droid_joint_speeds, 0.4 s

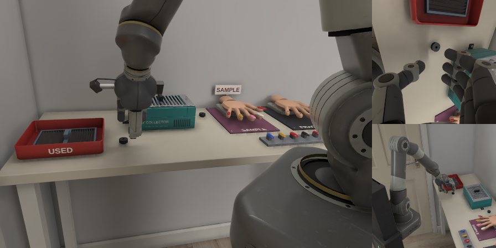R joints -26 13 -17 130 -48 24 76, 562 9 78, 41 -23 -88, 72 -51 47, 36, tips 0 -31 176, 30 29 178, 0 28 178, -30 29 178. Torso joints 634. Base. Camera 31 415 347, 60 -71 -37, -75 -66 6

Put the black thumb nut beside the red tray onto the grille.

[0.35, 0.09, 0.27, -0.22, 0.52, 0.19, -0.69, 0.76, 0.000, 0.000, 0.000, 0.000, 0.000, 0.000, 0.000, 0.000, 0.000, 0.000, 0.000, 0.000, 0.000, 0.000, 0.000, 0.000]
